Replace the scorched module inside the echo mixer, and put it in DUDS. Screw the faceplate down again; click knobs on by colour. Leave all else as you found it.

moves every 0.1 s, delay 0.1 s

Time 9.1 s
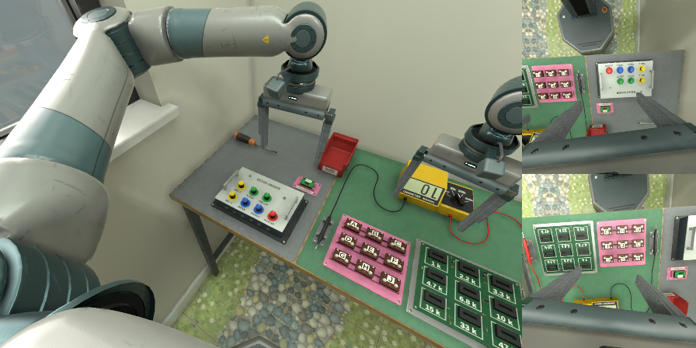C547 R596612324500600500426500567128e650549258 L518597355500600500409500542128e434537361 E525547

B510485539
B513482548
B514479557
B516477564
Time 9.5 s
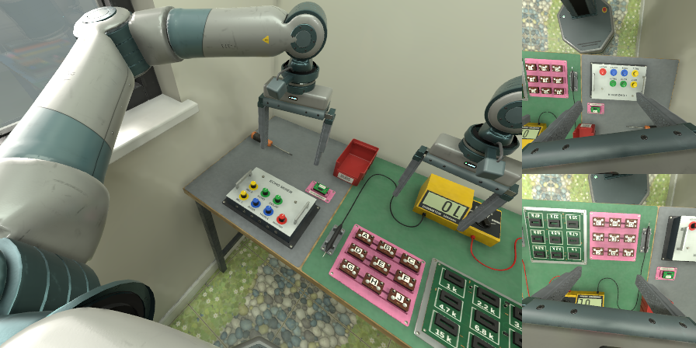C547 R596612324500600500426500567128e650549258 L518597355500600499409500542128e434537361 E525547

B518475570
B520473575
B520472578
B521471580
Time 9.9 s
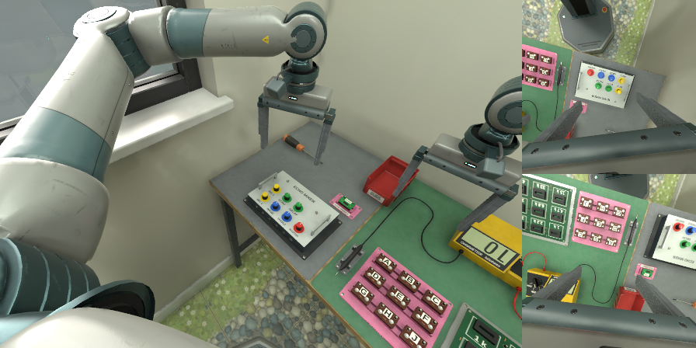C547 R596612324500600500426500567128e650549258 L518597355500600499409500542128e434537361 E525547

B521471581
B521471580
B520472577
B519474573
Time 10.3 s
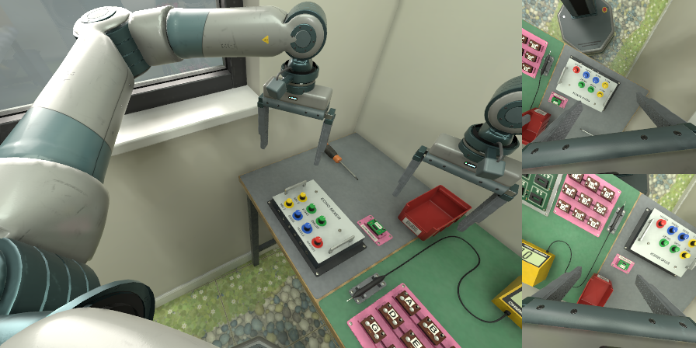C547 R596612324500600500426500567128e650549258 L518597354500600499409500542128e434537361 E525547

B517476567
R498498499500500500500 B515478560
B513480553
B511483545
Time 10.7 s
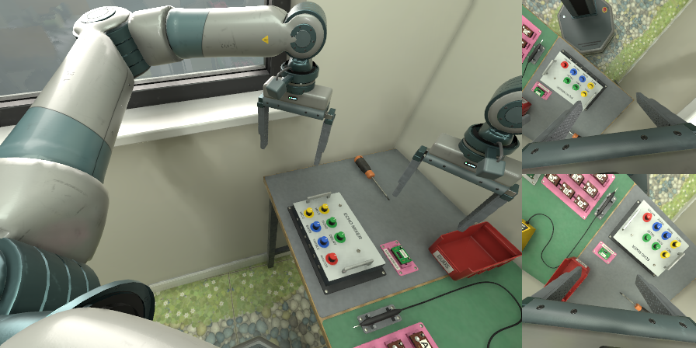C547 R596612324500600500426500567128e650549258 L518597354500600499409500542128e433536361 E525547

B508487535
B506491524
R499499499 B503495513
hold
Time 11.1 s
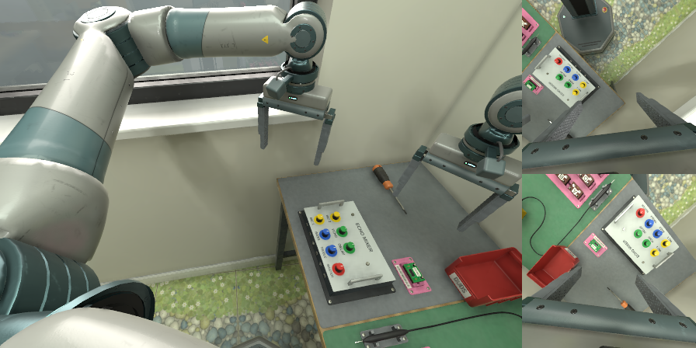C547 R596612324500600500426500567128e650549258 L518597354500600499409500542128e433536361 E525547

hold
hold
hold
hold
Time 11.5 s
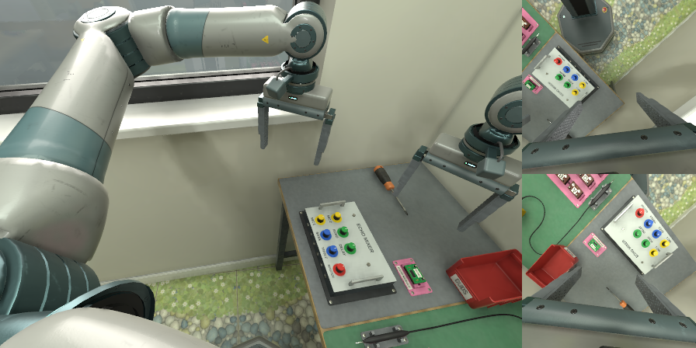C547 R596612324500600500426500567128e650549258 L518597354500600500409500542128e434536361 E525547

hold
hold
hold
E493500
E470501
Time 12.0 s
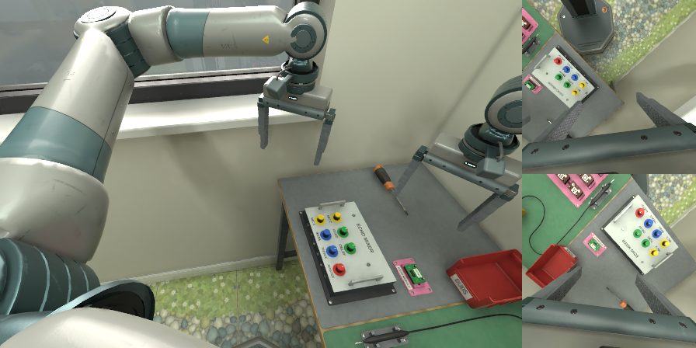C547 R595612324500600500426500567128e650549259 L517597354500600499409500542128e433536361 E525547

E438503
E406505
E388506
E389505
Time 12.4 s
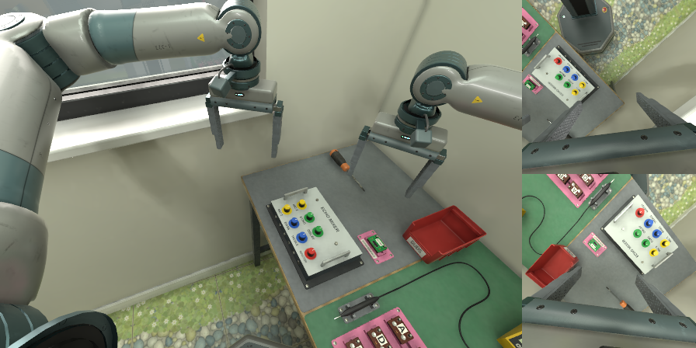C548 R559612350500600500408500539128e631548305 L475597353500600499401500510128e394536332 E506548

E410504
E445503
hold
hold
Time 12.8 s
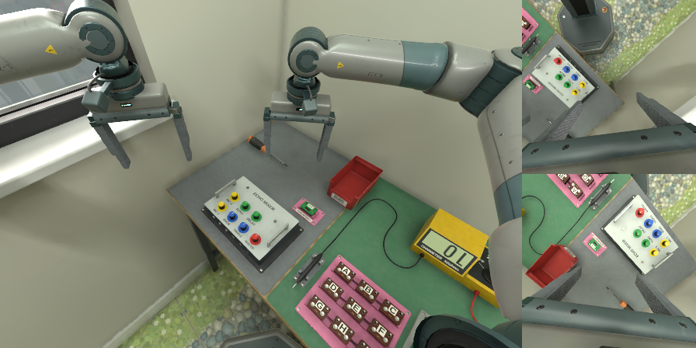C549 R519611362500600500400500510128e602548341 L438596340500600499402500480128e367536295 E489549

hold
hold
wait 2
R499501503500505500460
R497503508500511500460
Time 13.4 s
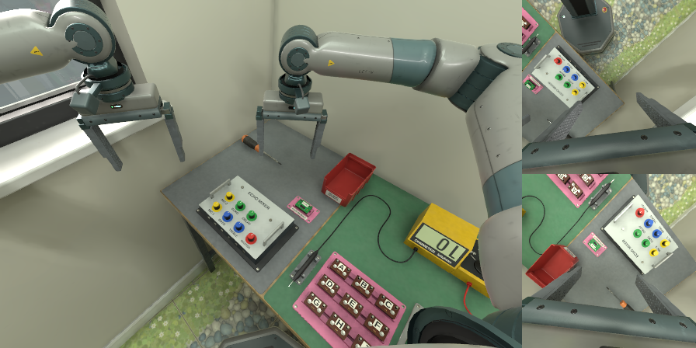C549 R518611362500600500400500510126e601548342 L437596339500600499402500479128e366536293 E488549

R493507517500522500460
R490511525500532500460
R488513531500539500500
R487515534501544500500
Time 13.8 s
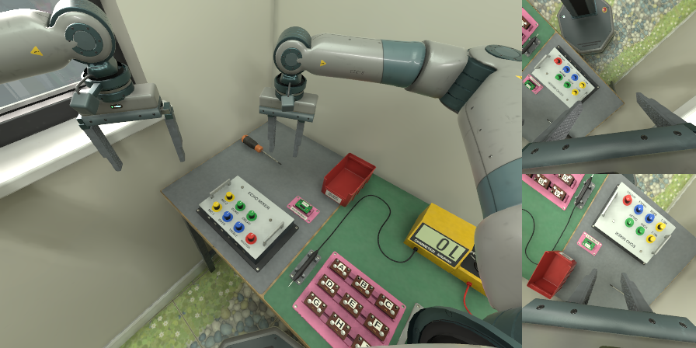C549 R515615369500600499408501539055e596550344 L437596339500600499402500479128e366536293 E488549

R486515536501545500500
R486516537501546500500
R486516537501546500500
R487516536501547500500
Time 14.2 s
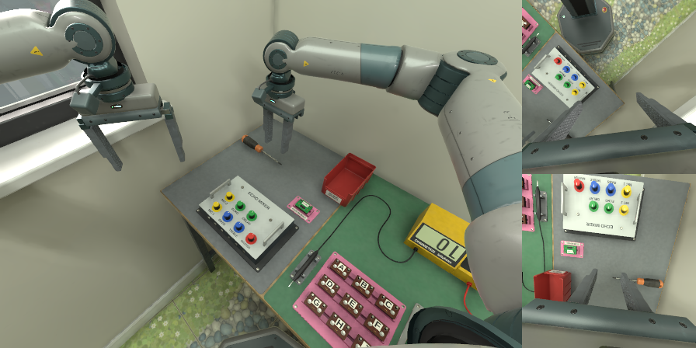C549 R511620381500600499439501579055e588553347 L437596339500600499402500479128e366536293 E488549

R487516536501547500500
R487515536501546500500
R486515537501546500500
R486515537501546500500
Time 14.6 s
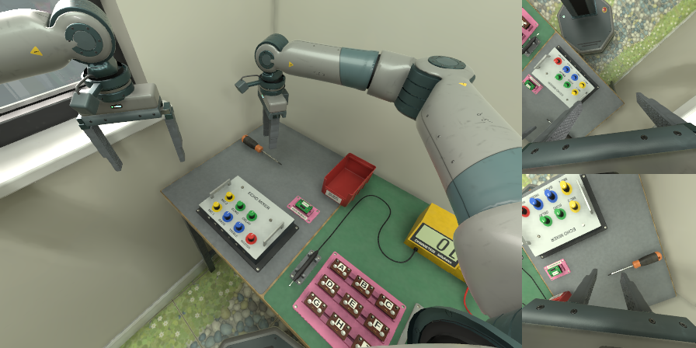C549 R506625393500600499487501599055e579556349 L437596339500600499402500479128e366536293 E488549

R486516537502546500500
R487516536502546500500
R487515535502544500500
R488516532501541500500
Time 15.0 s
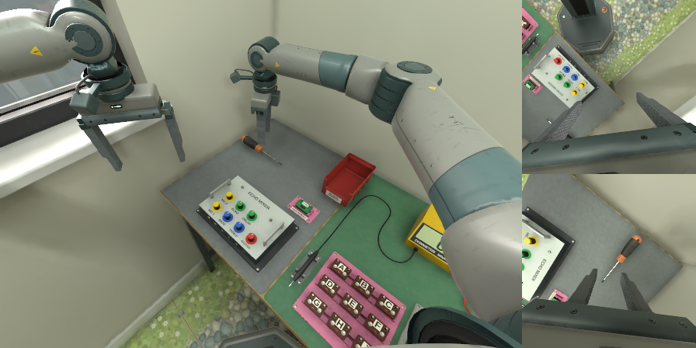C549 R502631406500600499538501592055e567559350 L437596339500600499402500479128e367536293 E488549

R490524526501534500500
R493533518501525500500
R496534510501514500500
R499529505
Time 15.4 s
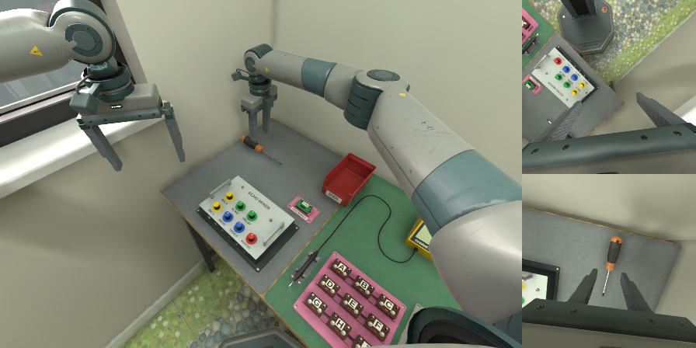C549 R499640413500600499566501576055e556564350 L437596339500600499402500479128e367536293 E488549

R501518501501502500500
hold
hold
hold
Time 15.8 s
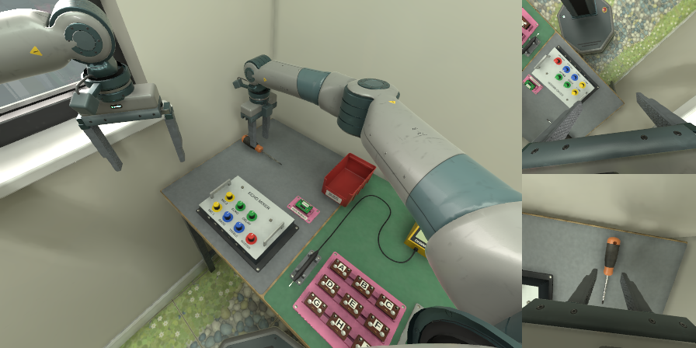C549 R499645413500600500567500574055e555567350 L437596339500600499402500479128e367536293 E488549

hold
R501505498
R501511498500501500500
R501520497
R501525497
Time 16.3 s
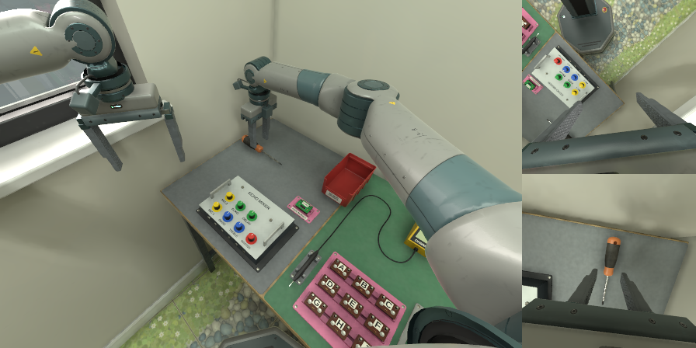C549 R499647413500600500567500574055e555568349 L437596339500600499402500479128e367536293 E488549

R502525497501501500500
R502520498
R502513498
hold
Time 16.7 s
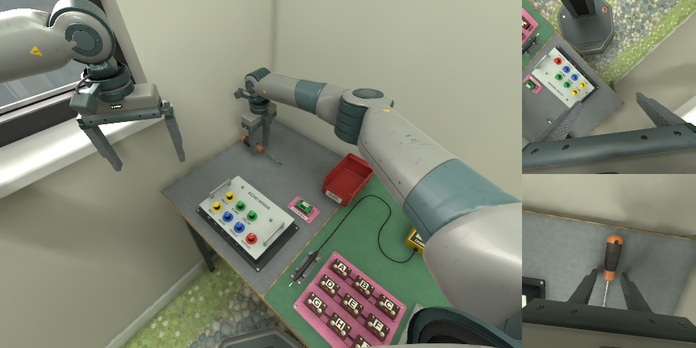C549 R499655413500600500568500573055e554572348 L437596339500600499402500479128e367536293 E488549

hold
hold
R501499499500501500460
R501499499500501500460
